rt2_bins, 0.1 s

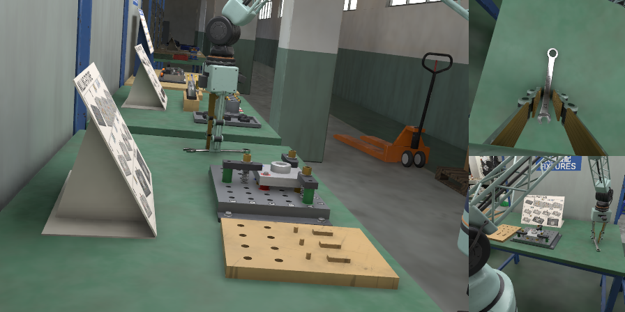R 812 -351 16, 0 0 -100, -22 98 0, 34. Camera 944 1317 351, -12 -97 -22, -99 10 10

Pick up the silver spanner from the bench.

0 128 128 128 128 128 128 206
